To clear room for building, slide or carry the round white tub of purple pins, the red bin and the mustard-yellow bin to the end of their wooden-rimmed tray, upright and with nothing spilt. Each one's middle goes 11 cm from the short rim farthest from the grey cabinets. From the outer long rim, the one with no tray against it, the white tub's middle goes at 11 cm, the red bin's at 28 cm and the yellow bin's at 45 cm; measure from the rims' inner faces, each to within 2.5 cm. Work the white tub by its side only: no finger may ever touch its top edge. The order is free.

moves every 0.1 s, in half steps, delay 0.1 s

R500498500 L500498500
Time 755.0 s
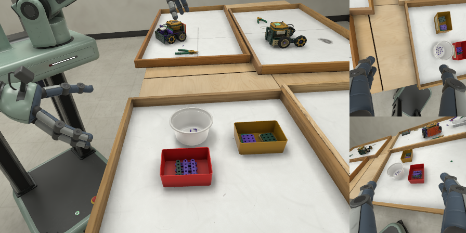C535 R447571356583548528517526405126t500425646i512574647m488574647e379540357 L501551477532593483477490403126t500575645i512426647m488426647e458503485

L505504488500500498500
L512516473500498494500
L522530447499496490500
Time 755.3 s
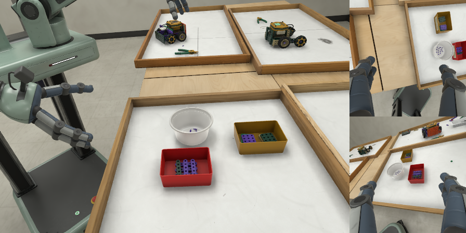C535 R447570356583548528517526405126t500425646i512574647m488574647e379540357 L501551476532593483477490403126t500575645i512426647m488426647e458503485

L532546426499492486500
L541556409499492484500
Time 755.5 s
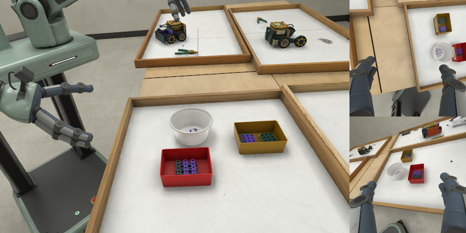C535 R447570356583548528517526405126t500425646i512574647m488574647e379540357 L502553473534593483478490403126t500575645i512426647m488426647e458505483

L546564397499490480500
L548568389500490478500
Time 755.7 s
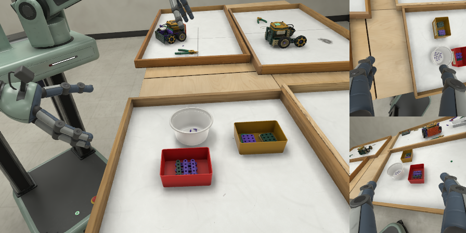C535 R447570356583548528517526405126t500425646i512574647m488574647e379540357 L506557467538591484480491402126t500575645i512426647m488426647e459509477

L549570385500490478500
L551570385500490478500
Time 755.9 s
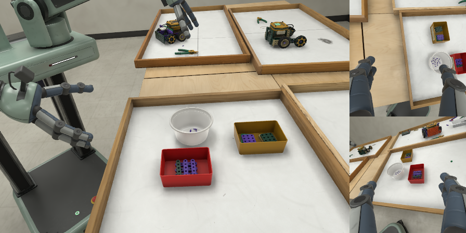C535 R447570356583548528517526405126t500425646i512574647m488574647e379540357 L510563458544589485482492402126t500575645i512426647m488426647e459515470

L551570385500490478500
L551570385500492478500
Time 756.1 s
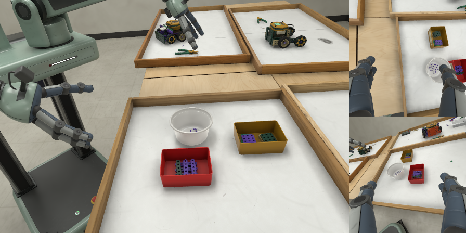C535 R447570356583548528517526405126t500425646i512574647m488574647e379540357 L514568449549586487484494401126t500575645i512426647m488426647e460520462

L551570385500492478500
L551570383500492478500
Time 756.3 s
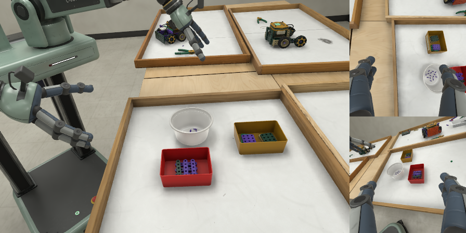C535 R447570356583548528517526405126t500425646i512574647m488574647e379540357 L518574440554583488487495401126t500575645i512426647m488426647e461526454

L551572383502492478500
L551572385502492478500
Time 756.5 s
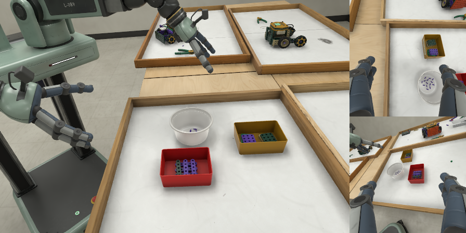C535 R447570356583548528517526405126t500425646i512574647m488574647e379540357 L523580431559580490489495401126t500575645i512426647m488426647e463532446

L551572385502492478500
L551570385502492478500
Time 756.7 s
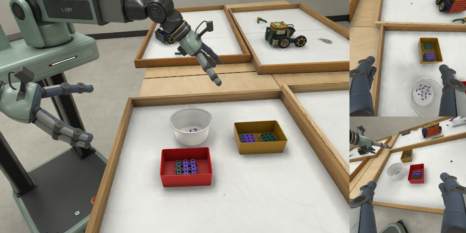C535 R447570356583548528517526405126t500425646i512574647m488574647e379540357 L527586422564576492491497400126t500575645i512426647m488426647e465538438

L551570385502492478500
L548566391502492478500
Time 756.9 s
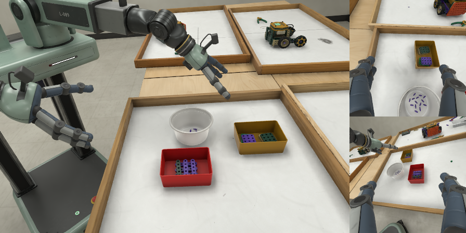C535 R447570356583548528517526405126t500425646i512574647m488574647e379540357 L532591413569572494493498400126t500575645i512426647m488426647e468545429

L543560401501494480500
L536550418501494484500
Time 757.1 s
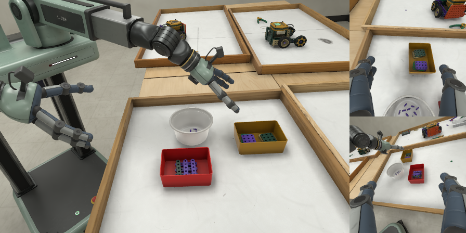C535 R447570356583548528517526405126t500425646i512574647m488574647e379540357 L536597404573568496496499400126t500575645i512426647m488426647e470552420

L527538436501496488500
L517526459
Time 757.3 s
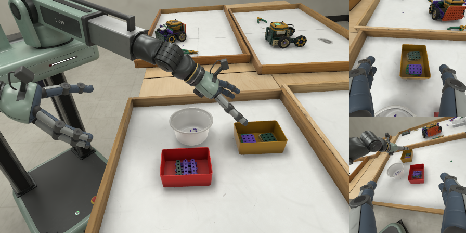C535 R447571356583548528517526405126t500425646i512574647m488574647e379540357 L539602396577564498497500400126t500575645i512426647m488426647e473558412

L510514477
L505504492500500498500
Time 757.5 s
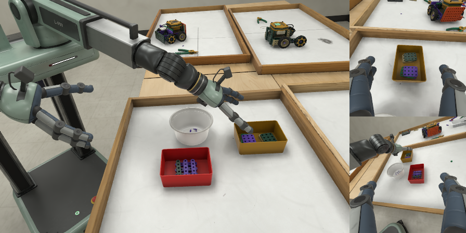C535 R447571356583548528517526405126t500425646i512574647m488574647e379540357 L541604392578562499499500400126t500575645i512426647m488426647e474561408

hold
hold
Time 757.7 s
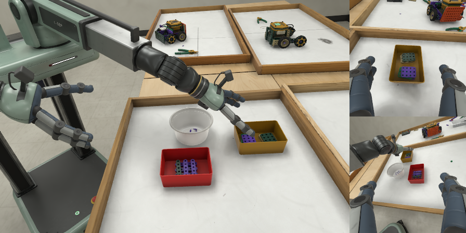C535 R447570356583548528517526405126t500425646i512574647m488574647e379540357 L542605391579562499499500400126t500575645i512426647m488426647e474562407

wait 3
L500496500
hold
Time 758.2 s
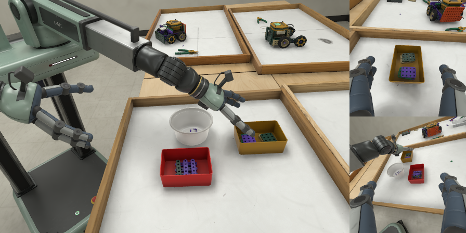C535 R447570356583548528517526405126t500425646i512574647m488574647e379540357 L542605391579562499499500400126t500575645i512426647m488426647e474562407

hold
hold
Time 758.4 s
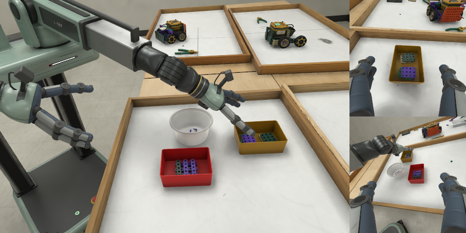C535 R447570356583548528517526405126t500425646i512574647m488574647e379540357 L542605391579562499499500400126t500575645i512426647m488426647e474562407

L512514501t500495500i500505500m500505500
L524532500
L542556499t500495500i500505500m500505500
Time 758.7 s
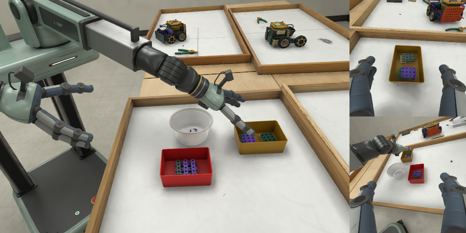C535 R447570356583548528517526405126t500425646i512574647m488574647e379540357 L542605391579562499499500400126t500574646i512427647m488427647e475562407

L550570498t500496500i500504500m500504500
L548570500t500496500i500505500m500505500
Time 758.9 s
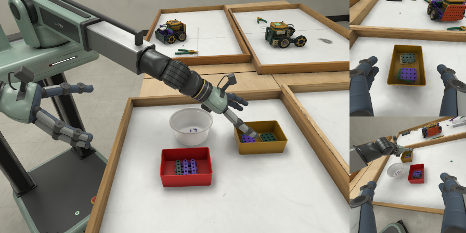C535 R447570356583548528517526405126t500425646i512574647m488574647e379540357 L545609391579562499499500400122t500570646i512431647m488431647e477565406

L540562499i500504500m500504500
L530550500t500497500i500504500m500504500
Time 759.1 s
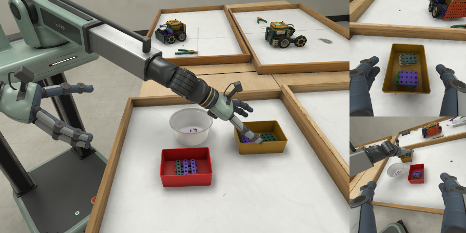C535 R447571356583548528517526405126t500425646i512574647m488574647e379540357 L549615391579562499499500400116t500567646i512434647m488434647e482571406

L524538500i500504500m500504500
L514524501t500497500i500504500m500504500
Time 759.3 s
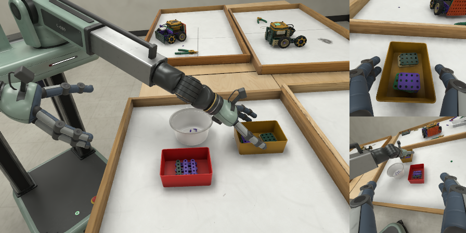C535 R447570356583548528517526405126t500425646i512574647m488574647e379540357 L552620391579562499499500400112t500566646i512437647m488437647e484575405

Lt500497500i500504500m500504500
Lt500497500i500504500m500504500
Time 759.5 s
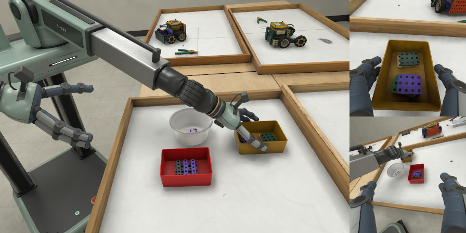C535 R447571356583548528517526405126t500425646i512574647m488574647e379540357 L554622391579562499499500400108t500564646i512439647m488439647e486577405

L500500500t500497500i500504500m500504500
Lt500497500i500504500m500504500
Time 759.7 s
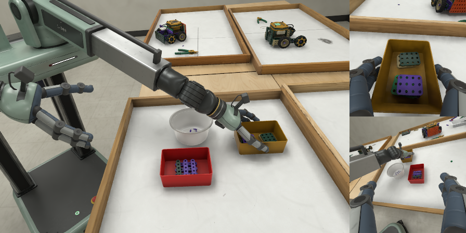C535 R447570356583548528517526405126t500425646i512574647m488574647e379540357 L554623391579562499499500400103t500562646i512442647m488442647e486577405

Lt500497500i500504500m500504500
Lt500497500i500504500m500504500
